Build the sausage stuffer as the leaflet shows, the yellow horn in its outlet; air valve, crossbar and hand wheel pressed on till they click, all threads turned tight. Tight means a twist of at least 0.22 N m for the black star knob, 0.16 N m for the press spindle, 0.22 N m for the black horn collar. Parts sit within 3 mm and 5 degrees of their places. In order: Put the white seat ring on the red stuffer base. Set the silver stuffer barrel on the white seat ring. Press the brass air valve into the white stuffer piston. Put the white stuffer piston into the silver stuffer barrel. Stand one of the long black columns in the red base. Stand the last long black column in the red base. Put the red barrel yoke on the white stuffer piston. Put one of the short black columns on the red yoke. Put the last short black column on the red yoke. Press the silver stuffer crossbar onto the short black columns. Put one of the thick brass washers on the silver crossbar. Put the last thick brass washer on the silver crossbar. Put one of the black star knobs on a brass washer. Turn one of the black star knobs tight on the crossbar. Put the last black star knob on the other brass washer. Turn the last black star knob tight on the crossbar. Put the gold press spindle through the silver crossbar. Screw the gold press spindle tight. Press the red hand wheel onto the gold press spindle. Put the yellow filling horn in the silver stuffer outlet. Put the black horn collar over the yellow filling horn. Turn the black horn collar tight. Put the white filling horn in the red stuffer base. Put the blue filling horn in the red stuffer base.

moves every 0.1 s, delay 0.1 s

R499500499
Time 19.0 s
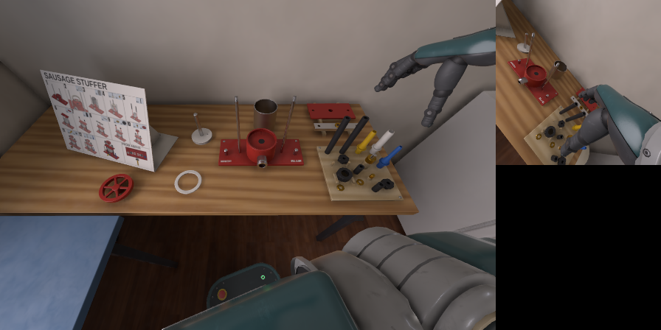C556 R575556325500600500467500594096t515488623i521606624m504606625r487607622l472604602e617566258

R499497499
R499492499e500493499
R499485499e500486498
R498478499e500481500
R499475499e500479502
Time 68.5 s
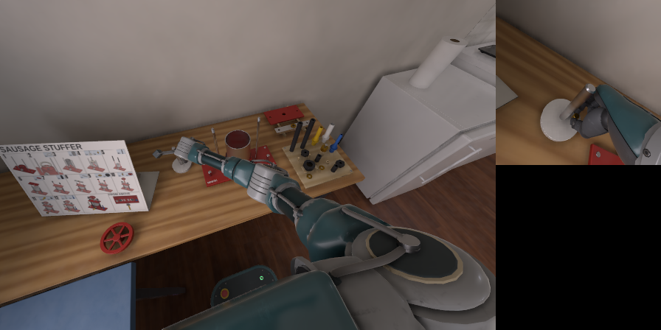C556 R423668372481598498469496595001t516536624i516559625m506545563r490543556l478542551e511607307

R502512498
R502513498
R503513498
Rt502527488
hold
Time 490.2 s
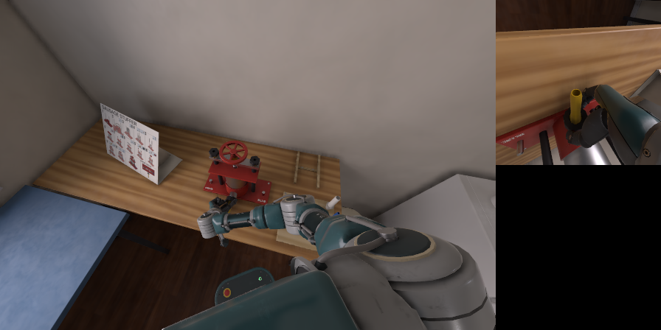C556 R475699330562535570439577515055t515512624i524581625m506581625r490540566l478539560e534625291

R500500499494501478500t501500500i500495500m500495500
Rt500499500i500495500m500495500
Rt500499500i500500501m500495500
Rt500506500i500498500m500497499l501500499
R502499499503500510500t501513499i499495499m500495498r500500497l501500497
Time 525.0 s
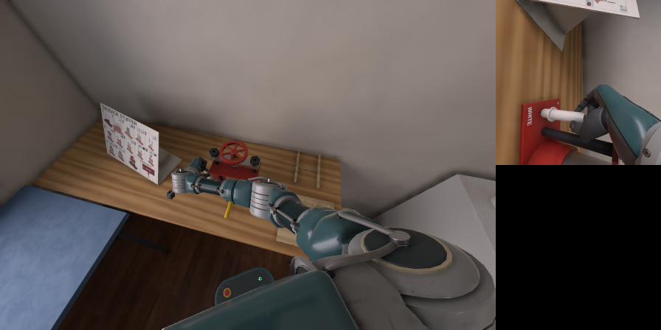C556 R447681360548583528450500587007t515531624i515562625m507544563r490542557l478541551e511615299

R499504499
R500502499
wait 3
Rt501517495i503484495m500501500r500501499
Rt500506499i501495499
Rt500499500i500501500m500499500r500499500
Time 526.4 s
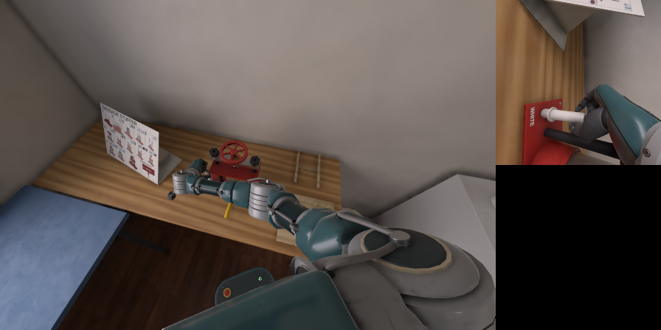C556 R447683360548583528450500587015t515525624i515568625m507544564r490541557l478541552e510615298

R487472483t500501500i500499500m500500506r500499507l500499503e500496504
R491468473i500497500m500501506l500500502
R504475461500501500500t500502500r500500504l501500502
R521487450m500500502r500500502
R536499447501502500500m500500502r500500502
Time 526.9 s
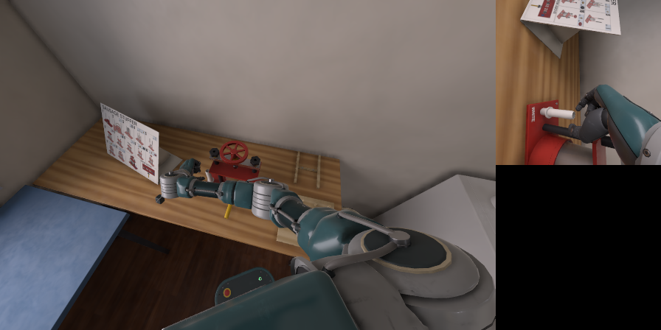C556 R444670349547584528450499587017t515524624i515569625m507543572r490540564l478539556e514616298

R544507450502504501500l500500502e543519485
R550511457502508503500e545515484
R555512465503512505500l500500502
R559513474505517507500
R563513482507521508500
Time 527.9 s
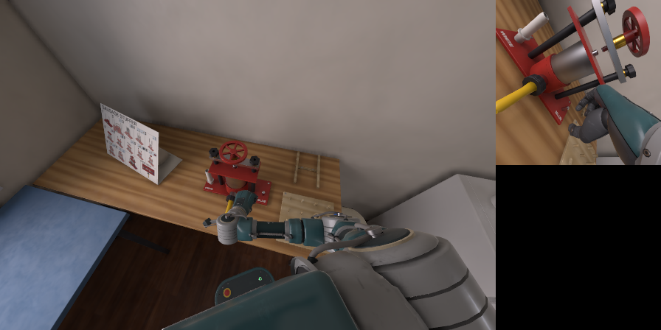C556 R505679321537591518513476596017t515525624i515569625m507543574r490540566l479539560e567626275

R562506502510528512500e535489480
R561503501510529512500e532488480
R560500499510529512500e531487480
R558496496510529512500e530485480
R556493494509529512500
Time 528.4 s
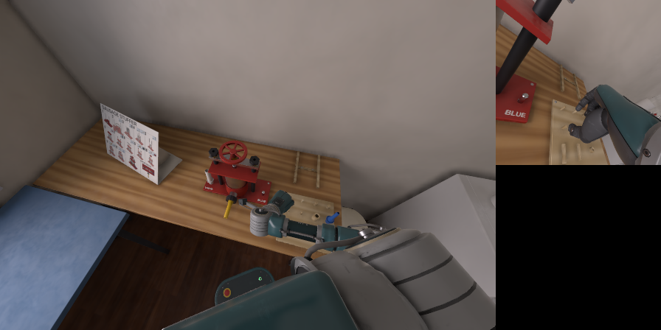C556 R535682322526595517562470573017t515525624i515569625m507543574r490540566l479539560e581620266

R555489491509529512500
R553485488510529512500
R551481485510529512500e530473478
R549478482509528512500
R547479482509528512500
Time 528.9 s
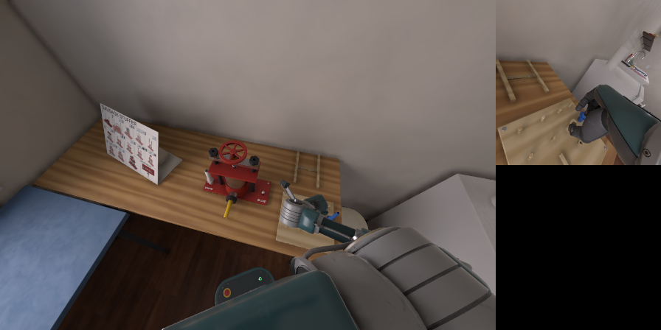C556 R567674317512596524597483519017t515525624i515569625m507543574r490540566l479539560e600606251

R543483482509527512500e515479463
R536492484507523510500e504491460
R528502487505518507500e495502466
R517511492503511504500e488511475
R505516497e487513486
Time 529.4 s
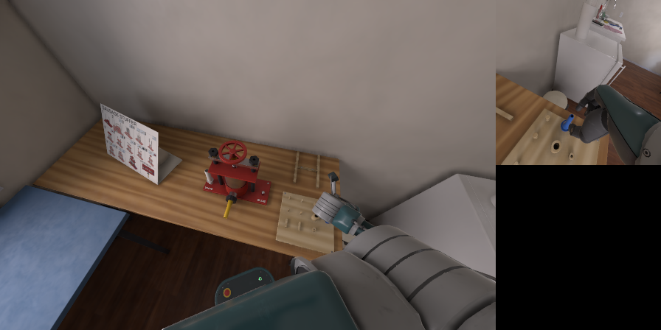C556 R586669310506594532598501478017t515525624i515569625m507543574r490540566l479539560e602600236

R499513500
R498506500500500499500
R499501500
hold
hold
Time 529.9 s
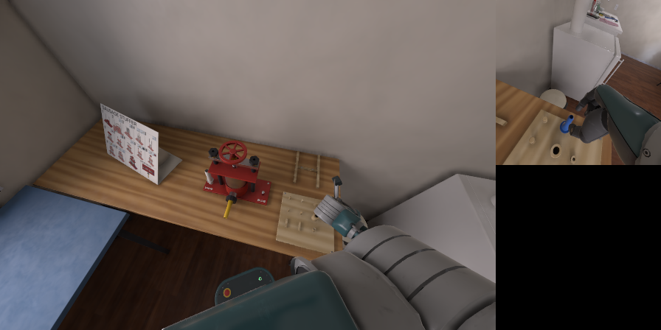C556 R588674309506594533597502474017t515525624i515569625m507543574r490540566l479539560e599604232

hold
hold
R499500501
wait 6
R500509502501500500500
R501518505
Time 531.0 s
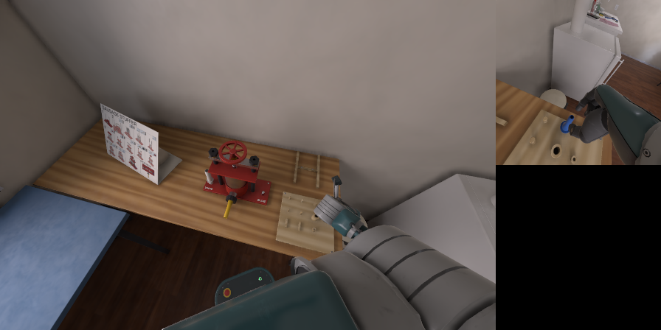C556 R588675310506594534597502475017t515525624i515569625m507543574r490540566l479539560e598605232

R501519504501500500500
R500514501t500503500i500497500
R499508499t500505500i500495500e499502502
R499502499500501500500e501500503
Rt500505500i500495500
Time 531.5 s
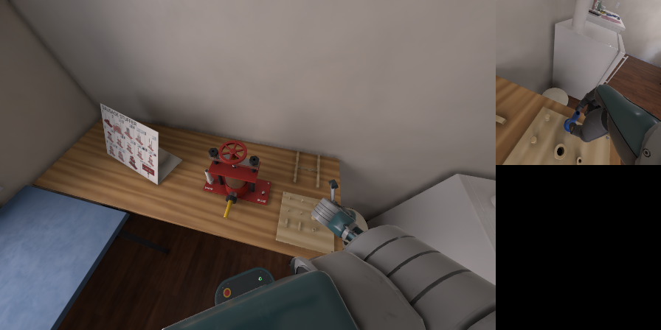C556 R588682311506594534597503474012t515528624i515566625m507543574r490540566l479539560e596608233

Rt500504500i500495500
Rt500504500i500495500
R499500500500499499500t500504500i500495500
Rt500504500i501495500
R499500500500500500500t500501500i500498500
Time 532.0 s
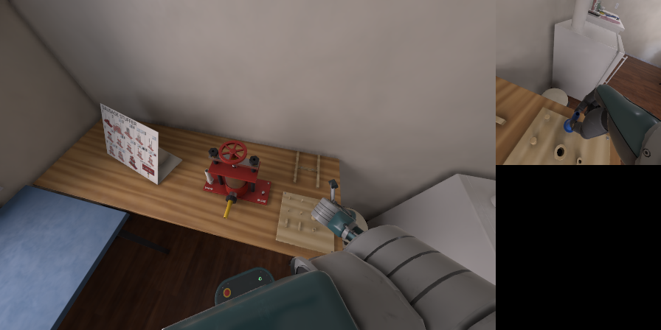C556 R588682311507594534597502474003t515533625i516560626m507543574r490540566l479539560e596608233

Rt501508497i502491497m500500499r500500499l500500499
Rt502517494i503483493m500500497r500500497l501500497
Rt502523491i504478490
Rm500500497r500500497
Rt502523491m500500497r500500497l501500497
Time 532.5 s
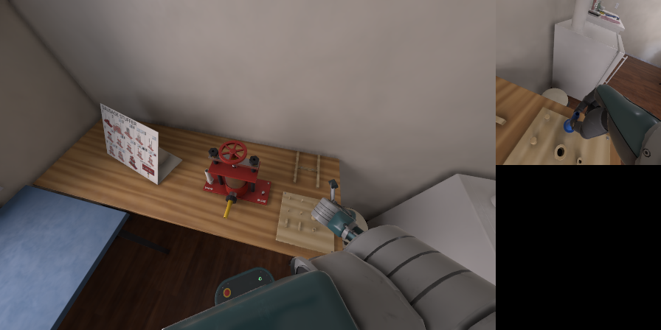C556 R588682311507594534597502474001t515534624i517557625m507543572r490540564l479539557e596608233

Ri503479491m500500497
Rm500500497r500500497
R499497499m500500497r500500497l500500498
R499487499
R499476500t503522492m500500497r500501497l500501498
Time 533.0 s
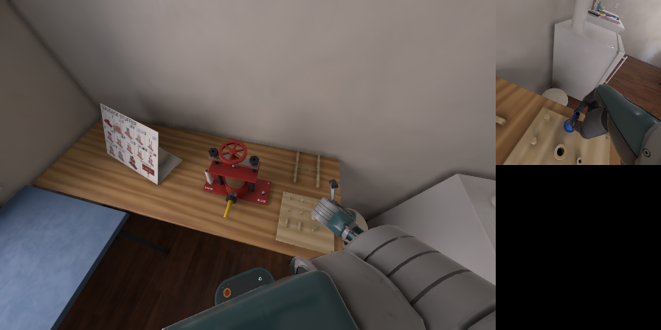C556 R588681310507594534597502474001t515535624i517558625m507544567r490540560l479539554e596608233

R497471502500497500500e511486501
R492471506500492500500m500500497l500501499e513484504
R481471514500483500500e515482510
R470469521501475500500m500501498r500501499l500501499e517480516
R460474525500471500500e515483523
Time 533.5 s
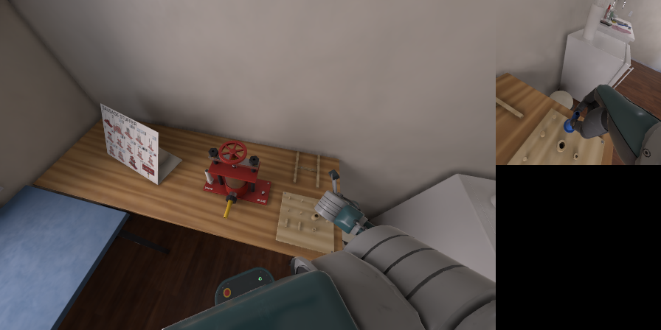C556 R582665315500594535600503493001t515535624i517558625m507544564r490541557l479540552e602601235

R453482526500469500500e510489528
R448489527500468500500t504522491r499501499l500501499e504496530
R445495526500468500500e499502531
R443499526501469500500e495506530
R443504525501469501500e492508528
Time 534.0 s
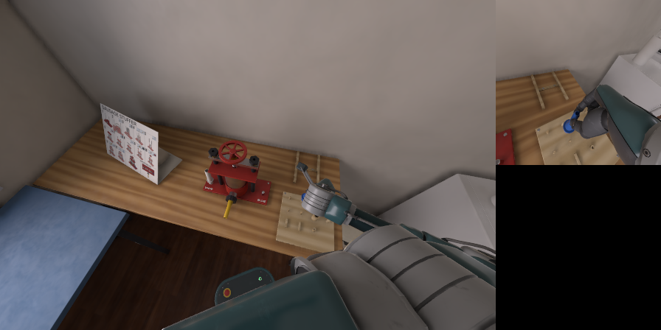C556 R555658329481594530587502549001t516535624i517558625m507545563r490542556l478542551e606597250

R444508524500468501500
R446512522500468500500
R448516521500469500500
R451519519500471501500
R461520515500476501500t501521492r500501500
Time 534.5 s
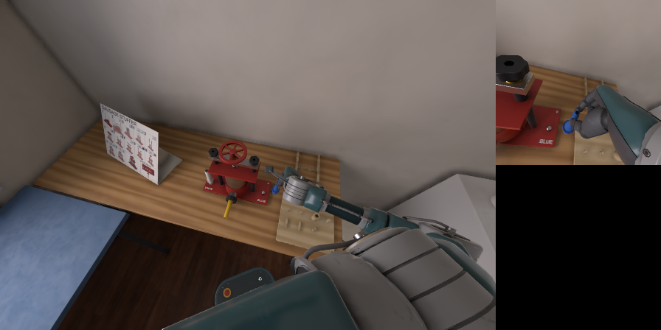C556 R526664341468594515546501589001t517535624i517558625m507545563r490542556l478542550e599605264

R471521510500483501500
R484519505500491501500e492505508
R494516500
R499509499
hold
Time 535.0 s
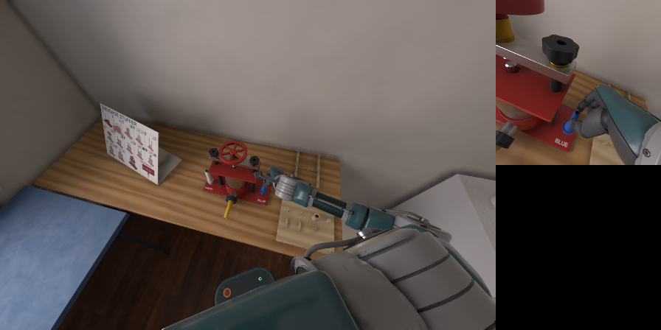C556 R516674344465593508526501597001t517535624i517558625m507545563r490543556l478542550e593609270

R500501498500500500500
hold
hold
hold
R499501499
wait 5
Rt500521492
hold
hold
R500500499502500500500
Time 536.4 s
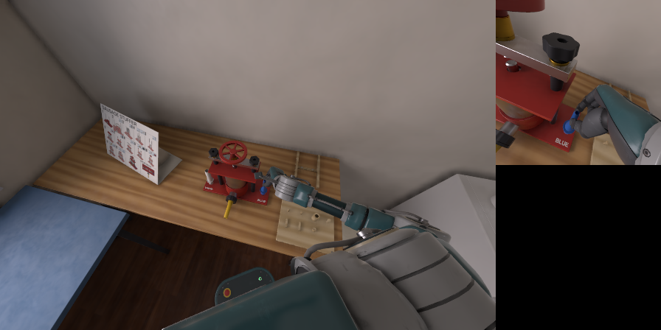C556 R515674345465593508526501597001t517535624i517558625m507545563r490543556l478542550e592610270

R501499499504500500500
R500500499
R499501500502500499500
R499501500
hold
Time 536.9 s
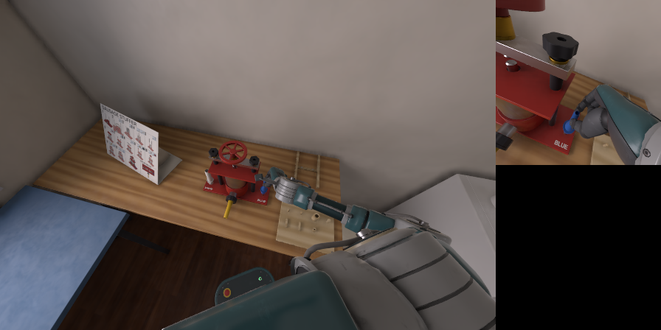C556 R516674345465593512526497597001t517535624i517558625m507545563r490543556l478542550e592610268

hold
hold
hold
R500499498
hold
R500499498
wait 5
R499500499
R498501499
R497502499
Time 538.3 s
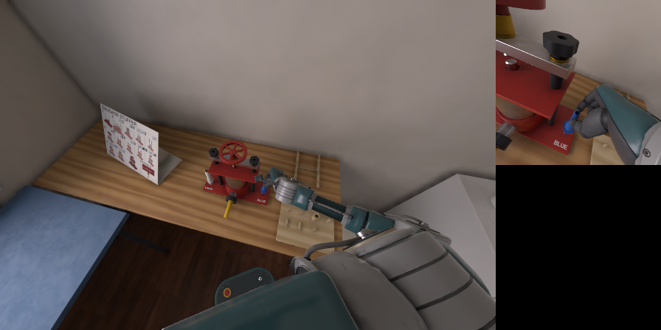C556 R516674345465593512526497597001t517535624i517558625m507545563r490543556l478542550e592610268

R498502499
R499502499t500521492i504478490
hold
hold
hold
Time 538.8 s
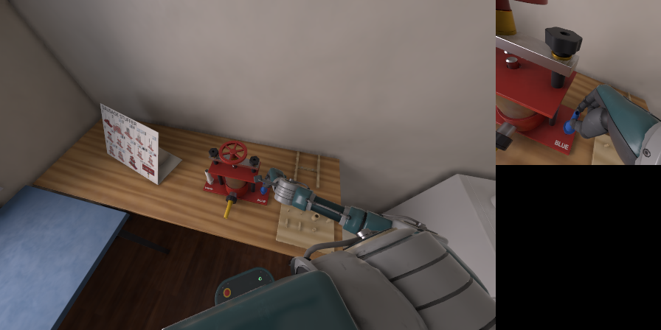C556 R515675345465593512526497597001t516535624i516558625m507545563r490543556l478542550e591611268

R500508498
R500516498
R500515498
R499509499
R500505499
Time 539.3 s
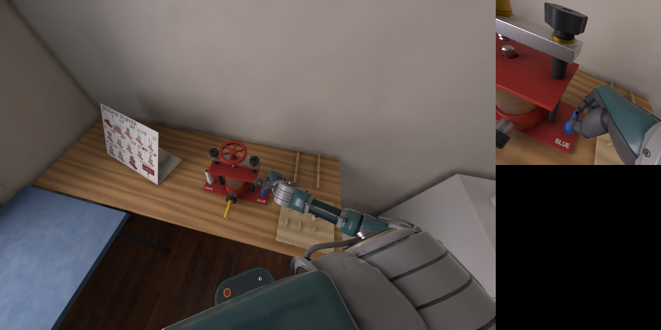C556 R516681345465593512526497597001t516535624i516558625m507545563r490543556l478542550e589614266

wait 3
Rt499516494i503483493
Rt500505498i501494498
Rt500499500i500501500
Rt500499500i500501500
Rt500498500i500502500
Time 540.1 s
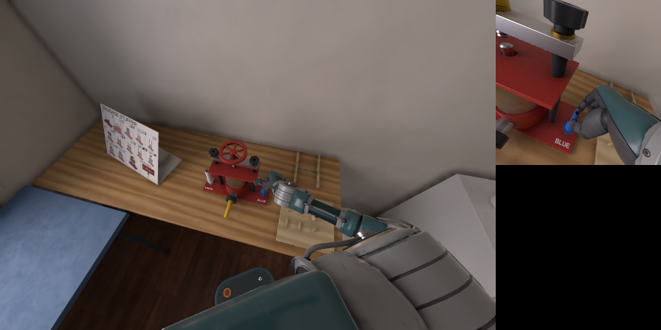C556 R516681345465593512526497597004t516533624i516559625m507545563r490543556l478542550e589614266

Rt500498500i500502500
Rt500495500i499506500m500500502r500499501l500499501
R501492498t499492500i499509500r500498504l501497503
R506480496m500499507r500499504l500499504
R509471487t499497500i500503500m500499504r500499507l501498504e522479499
